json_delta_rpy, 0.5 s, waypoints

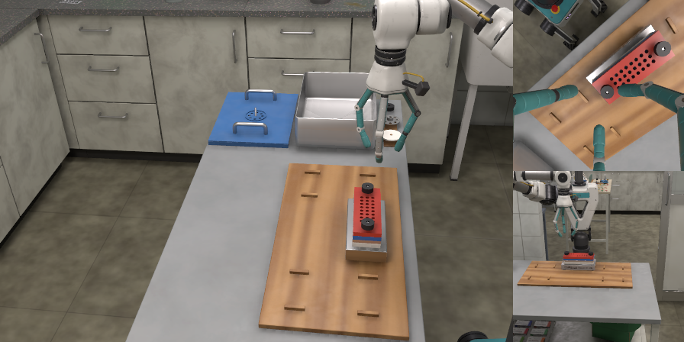R 421 -92 198, 1 0 -100, 98 20 1, 58, tips 0 -36 199, 31 17 199, -30 19 199. Camera 659 1005 889, 2 -83 -56, -100 0 -4

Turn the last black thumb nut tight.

{"arm": {"position": {"x": -12.2, "y": 0.0, "z": 21.0}, "rotation": {"roll": -0.1, "pitch": 0.4, "yaw": 0.0}, "grip": 0.34, "thumb": {"thumb_x": 0.0, "thumb_y": -0.6, "thumb_z": 0.0}, "index": {"index_x": 0.6, "index_y": 0.6, "index_z": 0.0}, "middle": {"middle_x": -1.0, "middle_y": 0.6, "middle_z": 0.0}}}
